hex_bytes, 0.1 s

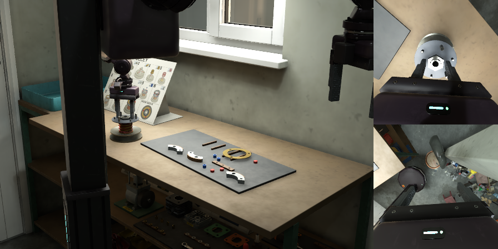R 315 238 859, 0 100 0, 33 0 -94, 110. L -251 571 1855, 0 100 0, -97 0 25, 49. Base. Camera 1466, 0 31 95, 100 0 0

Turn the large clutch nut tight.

7FC8068018008008000008077FB7FE7FD8037CB81A800800800
